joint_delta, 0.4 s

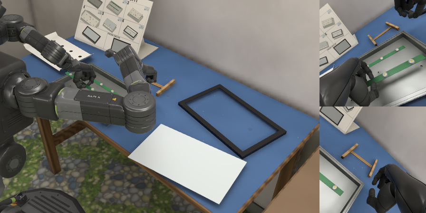R joints 98 74 -91 121 -120 67 -123, 482 -322 94, 0 0 -100, 100 -7 0, 2, tips 17 34 107, 18 59 108, 6 43 74, -10 40 66, -21 39 60. L joints 90 9 -90 115 47 -90 99, 396 -99 62, -5 -11 -99, -99 16 3, 2, tips 18 -34 107, 18 -57 108, 6 -44 66, -10 -41 59, -21 -41 54. Torso joints 214. Base. Camera -518 -1014 971, 66 41 -63, 52 -85 0

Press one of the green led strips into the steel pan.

R506595505412614420269500t500500500i500500500m500500500r500500500l500500500 L455486447475432534522498t501496498i501503499m500500501r500500500l500501500 B500500500
